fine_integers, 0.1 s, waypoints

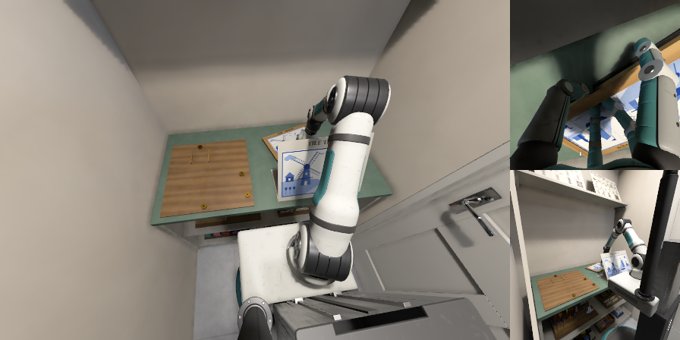R 606 -181 34, 3 1 -100, 95 30 3, 23, tips 0 -20 147, 89 -29 145, 11 16 147, -11 16 146, -89 -29 145. Base. Head -8 56. Camera 14 176 778, 55 -8 -83, -13 -99 0
60622,-18141,3425,18442,25223,437,2300,0,-1978,14697,8902,-2924,14498,1099,1587,14694,-1111,1591,14609,-8889,-2921,14470,0,0,0,-1347,9767

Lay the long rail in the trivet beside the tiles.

60617,-18138,3460,18437,25225,430,2583,0,-2266,14702,8989,-2916,14455,1306,1747,14697,-1326,1760,14616,-8967,-2915,14476,2,-13,-4,-1506,9761
